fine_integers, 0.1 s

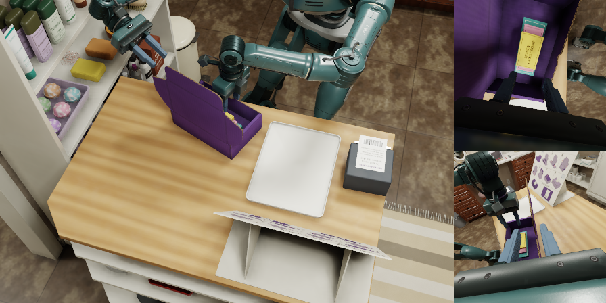R 626 -121 1091, -1 91 -42, 100 2 1, 35. L 531 52 945, 1 -8 -100, -100 -2 -1, 48. Base. Camera 1246 690 2051, -42 -39 -82, -63 77 -4
62577,-12052,109127,-15001,-15426,-9741,3474,53059,5163,94492,22043,-21682,909,4821,0,0,0

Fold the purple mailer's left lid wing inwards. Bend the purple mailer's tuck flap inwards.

62568,-12013,109142,-15006,-15433,-9736,3474,52646,9470,97377,21514,-21152,1913,4221,4,4,-4
